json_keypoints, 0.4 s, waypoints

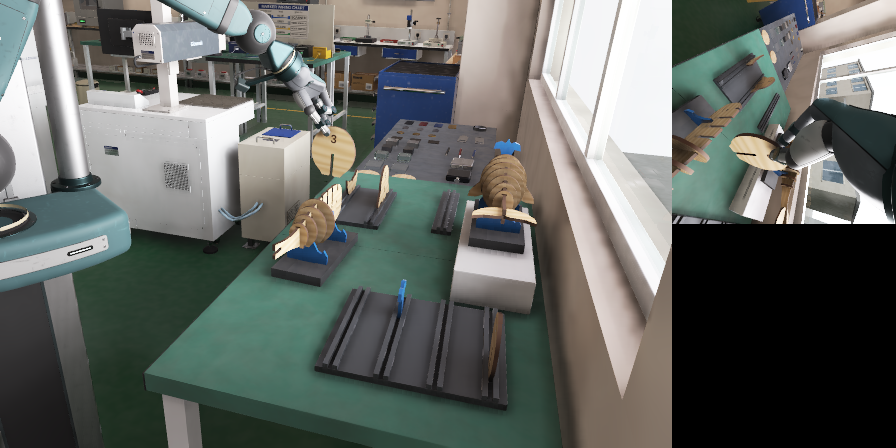R 197 597 292, 48 21 -85, -39 92 0, 0, tips 15 35 125, 17 51 125, 7 45 64. Base. Camera 1001 -104 541, -68 62 -40, 66 75 3
{"arm": {"points": [139.4, 571.6, 394.3, 201.4, 587.3, 292.3, 193.5, 605.7, 292.3], "thumb": [15.2, 35.2, 124.9], "index": [16.6, 51.4, 125.5], "middle": [6.6, 44.6, 64.0]}, "base": [0.0, 0.0, 0.000]}

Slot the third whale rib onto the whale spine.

{"arm": {"points": [114.7, 551.7, 359.5, 175.8, 577.4, 259.0, 167.7, 595.6, 260.7], "thumb": [16.9, 44.2, 122.5], "index": [16.9, 49.3, 124.5], "middle": [6.6, 44.1, 64.6]}}
